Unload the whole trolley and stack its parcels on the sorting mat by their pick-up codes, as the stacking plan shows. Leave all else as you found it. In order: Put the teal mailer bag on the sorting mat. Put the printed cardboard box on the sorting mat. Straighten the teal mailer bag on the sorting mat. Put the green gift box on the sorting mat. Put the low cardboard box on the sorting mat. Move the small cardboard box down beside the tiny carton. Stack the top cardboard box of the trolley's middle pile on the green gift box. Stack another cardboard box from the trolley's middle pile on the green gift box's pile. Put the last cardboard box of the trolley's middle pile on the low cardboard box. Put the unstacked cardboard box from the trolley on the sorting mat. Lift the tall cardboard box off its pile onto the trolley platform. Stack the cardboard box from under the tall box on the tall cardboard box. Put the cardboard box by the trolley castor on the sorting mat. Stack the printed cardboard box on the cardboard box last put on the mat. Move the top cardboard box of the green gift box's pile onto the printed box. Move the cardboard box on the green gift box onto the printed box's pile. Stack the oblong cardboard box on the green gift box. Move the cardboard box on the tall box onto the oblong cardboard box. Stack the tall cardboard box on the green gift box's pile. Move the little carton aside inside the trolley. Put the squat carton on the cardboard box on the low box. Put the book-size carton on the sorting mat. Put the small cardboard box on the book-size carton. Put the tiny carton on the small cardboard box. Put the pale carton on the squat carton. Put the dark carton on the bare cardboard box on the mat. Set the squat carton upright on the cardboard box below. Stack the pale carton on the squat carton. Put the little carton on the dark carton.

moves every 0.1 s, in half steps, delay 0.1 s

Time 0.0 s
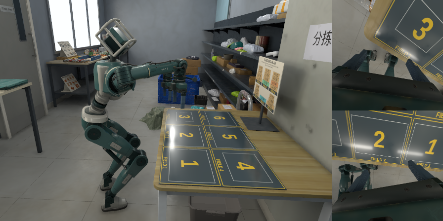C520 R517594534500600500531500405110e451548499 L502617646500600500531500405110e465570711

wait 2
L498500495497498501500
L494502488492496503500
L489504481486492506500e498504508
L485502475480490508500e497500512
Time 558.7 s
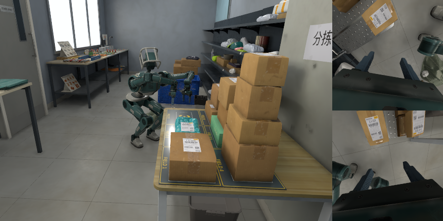C520 R519673776497598482501482402077e458600748 L556675809502600502429500571074e572614880

R503544499500500500493 L516544490
R503560499 L521560488
R502574496500500500493 L526574484
R503582495e516540499 L529582481
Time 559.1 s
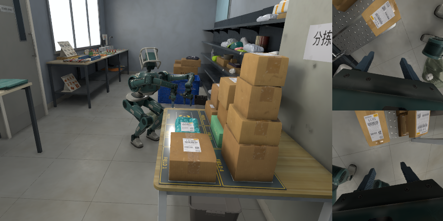C520 R519686776497598482501482402063e461607747 L561687806502600502429500571074e572620877

R503584495500500500493e519540502 L529586481e499536475
R504582497e517544502 L528584483e497536474
R504584497500500500493e518548504 L529584481e492540474
R502584496e515550505 L531586482e491544469
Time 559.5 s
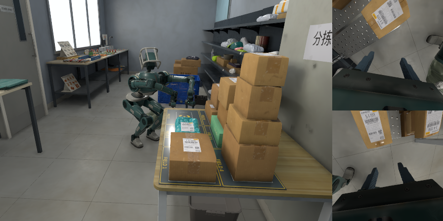C520 R520702775496598482501482402052e464614747 L566703802502600503429499571074e572626873

R502584496501500498495e513552504 L529586481
R502582496e513550506 L528582483
R504576497e515546510 L526576484
R504564497 L522564486
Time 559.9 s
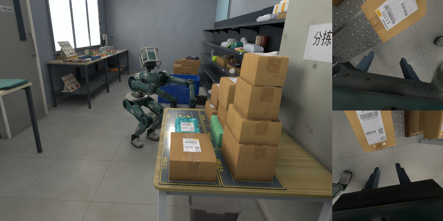C520 R520722774497598483501483402044e468627749 L573724797502600502429500571074e569638864

R502550496 L517550488
R501530498 L511530490
R500516500 L506516496501500498500
L503506499
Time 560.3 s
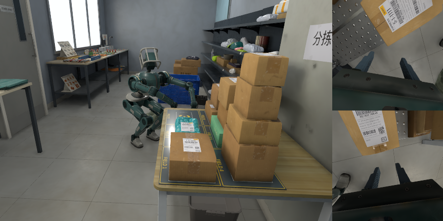C520 R520730774497598483501483402044e469632750 L576731795502600502429500570074e567643861

hold
R500500500
R500502500 L500502500
R503514499 L502514496
R505530498500502500500 L501530494
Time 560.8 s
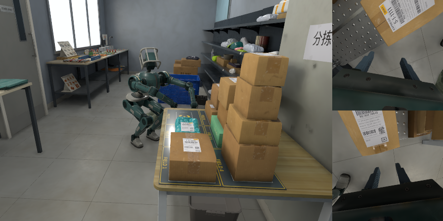C520 R521731774497598483501483402044e469633750 L576732795502600503429500570074e567644861

R509550495 L501550489500502500500
R511568496500502500500 L502566487500504500500
R510576498500502500500e508568526 L501576489
R508572497e499566524 L502572492
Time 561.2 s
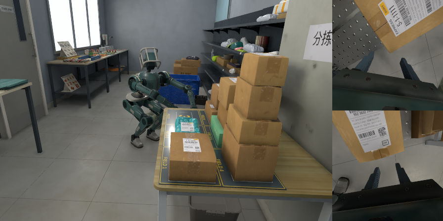C520 R522743773496598483500483402044e471641754 L577744793502600503430499572074e563651856

R505558498 L500560496498502499500
R504540500 L498540499
R511520501 L490518493
R518506504 L480506486
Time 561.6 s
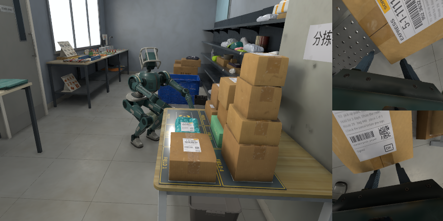C520 R524754773496598483499483402044e472653759 L576755791502600502431500572074e555660851

R522498504500502500500 L475500483
R523498502 L477500487
R521498501 L481500489
R521498501 L474500485
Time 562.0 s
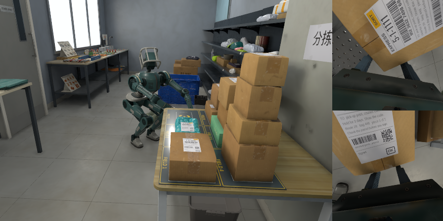C520 R527754774495598483499483402044e473655762 L573755789503600502430501571076e554661849

R519498502
L474500490
R517498502
L476500491499506502507
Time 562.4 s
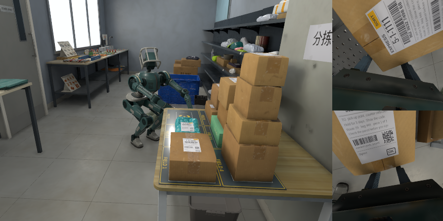C520 R528754774494598483499483402044e474655763 L573755789504600503429501570077e553661848

hold
hold
R516490503 L474492490498508504504
R517482502500500496500 L474482490e513482502
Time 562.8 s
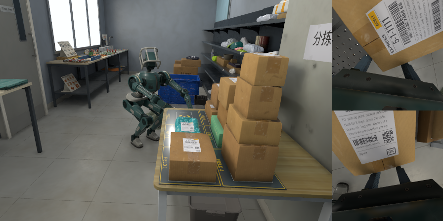C520 R527754774494598483499483402044e474655763 L573755788504600503428501569074e554660849

R518460500500498496500 L471466491498506504504e522470506
R514438498500496496500 L466450492498504504500
R511420496498494495500e499440471 L461432493498502504504
R505410494498492495500e492430465 L457418493498500504500
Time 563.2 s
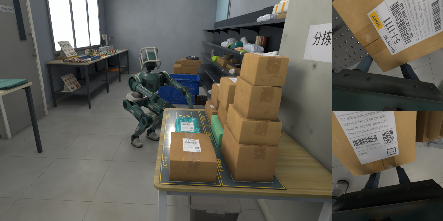C520 R526745773494598482502482402044e472647757 L571745789503600503426501568072e560653852

R501402494501490494500e485428462 L452408493499498502500
R498400495502490496500e478432463 L452406494499496502500
R498398495500488496500e479430470 L452406494498494504500
R498400495500488496500e475430473 L452406494496492503500
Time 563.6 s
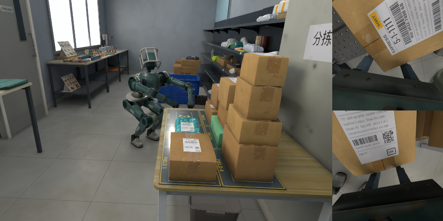C520 R523728770496598482509482402044e469636750 L566728790503600504422500563072e564643855

R498400495501486494500 L452402493496492503500
R497400496502486496500 L454406494498492504500
R497400496502486496500 L454404494496492503500
R497400496500486496500e468436487 L456402494497492501500e506444505
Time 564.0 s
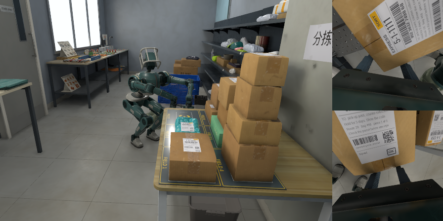C520 R519708767498598482518482403044e462623744 L560709791502600504417499556072e568633859

R496400498500486496500e469438490 L457402493497492501500e498442504
R496400498502486496500e465446490 L457400493497492501500
R496402500502486496500e467446495 L456400494497490501500
R496402500502486496500 L456402494497490501500
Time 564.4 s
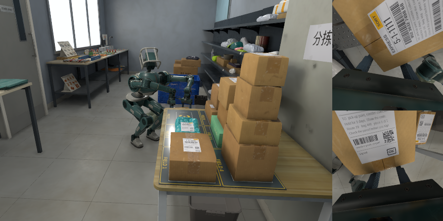C520 R516689764499598482526483405044e454611741 L555690792502600504412500548072e569622862

R496400500500484496500 L457400493497490501500
R496400500500484496500 L458400491497490501500
R495402502502484496500 L457402493497490501500
R496402503502484496500e471458506 L457402493497488501500e484446492
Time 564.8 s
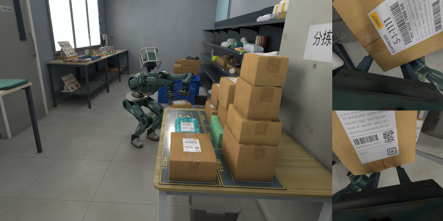C520 R512666761501598482536483408045e443600739 L548668793501600504408499539072e567611863

R496402503500484496500e473456509 L457402493496488500500
R496400503500484496500e473460509 L458400491496488500500
R496404505502484496500e478466509 L460402492497490501500
R496404503502482496500e480468510 L460402490497490501500
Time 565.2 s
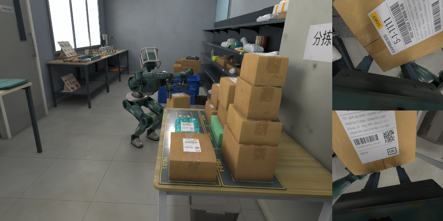C520 R509649759503598482543483411045e438594740 L542651794501600504405499531072e565603863

R496402503500482496500e482468514 L458400491498488499500
R496402505500482496500e484468515 L458400491498488499500
R497402507500482496500e488468516 L457402493496488500500
R497402507500482496500e491468518 L458404491496488500500e459442489
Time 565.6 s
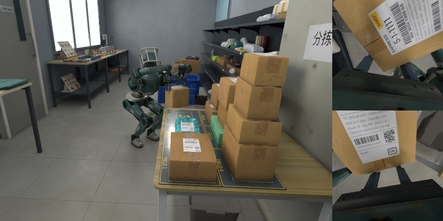C520 R506627756505598483552483416046e432586743 L535628794501600504402500521072e559591861

R496404509502484496500e495468520 L460404490497490501500e450436489
R496404509502482496500e493458528 L459402489498490499500e446438487
R496402509499482497500e491450538 L458402491496488498500e439436488
R496404509499482497500e491444547 L459404489496488500500e439442488
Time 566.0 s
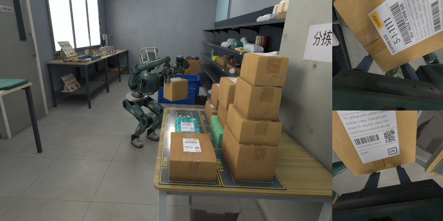C520 R503610754506599484559483421046e430581746 L530611795500600505401500513072e552581860

R497406512502482496500e490442553 L460406490496488500500e440454482
R497406512502482496500e498452550 L460406490498488499500e434456480
R497412512500484496500e504460546 L463414489498490499500e416446486
R498424513500484496500e509466542 L466426488496492498500e400440496
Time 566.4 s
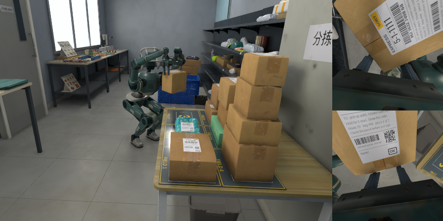C520 R500588752508599485566484427046e429569757 L523589795500600505400499503072e535567858

R501440516499486497500 L472444489496494498500e403450498
R502458519 L478460490496496498500e418464496
R507476519501492498500 L486478489e447482495
L488488488
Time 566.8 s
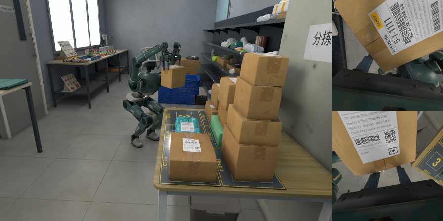C520 R499580751508598485569483429046e430566761 L520581795499600505400499499071e522560859

hold
hold
B500499499
B502496494
L488498488 B506491484
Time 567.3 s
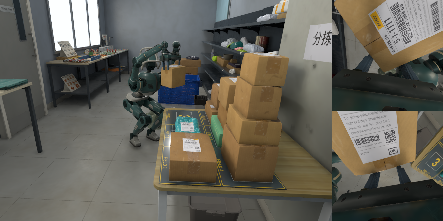C520 R499580751508598485569483429046e430566761 L520581795500600505400500498071e520560859

B511484471
R507496519 B514477460
B517472452
B519468445
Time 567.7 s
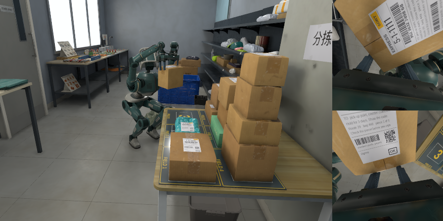C520 R486580737507598484562483423046e416566753 L512581779500600505400500508071e517560839

B520466442
B521465439
B521466439
B520467443
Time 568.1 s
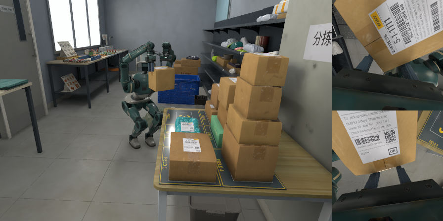C520 R460580715504598483547483413046e394566743 L492581751501600505403500526071e508560810

B518470448
B515474455
B511481466
B508487476
